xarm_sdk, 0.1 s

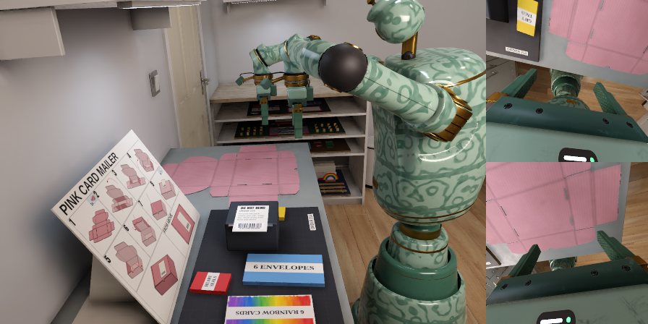R 500 -196 164, 0 6 -100, 0 -100 -6, 110. L 404 84 210, 0 0 -100, 0 -100 0, 110. Base. Camera 463 1157 546, 9 -92 -37, -100 -7 -7
right.set_servo_cartesian([499.7, -195.9, 163.8, -176.5, 0.2, 0.1])
right.set_gripper_position(850)
left.set_servo_cartesian([403.5, 84.5, 210.1, 180.0, 0.0, 0.0])
left.set_gripper_position(850)
base.move(0.0, 0.0, 0.0)

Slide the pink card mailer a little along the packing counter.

right.set_servo_cartesian([500.3, -196.0, 163.3, -176.5, 0.3, 0.1])
left.set_servo_cartesian([405.6, 83.1, 208.7, 180.0, 0.0, 0.0])
base.move(0.0, -0.1, 0.0)
